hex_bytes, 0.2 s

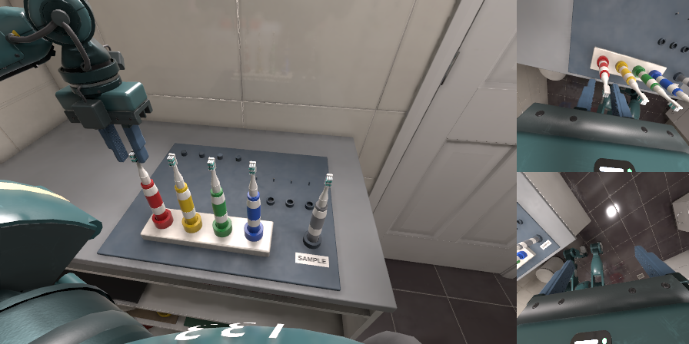R 414 145 107, 0 100 0, 88 0 -48, 110. L -224 258 331, 4 100 -1, 99 -4 -11, 28. Base. Head 29 42. Camera 485, 0 67 74, 100 0 0

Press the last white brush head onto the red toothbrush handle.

8008008008008008000007DF7957CB7E980C7A8BDE800800800800800
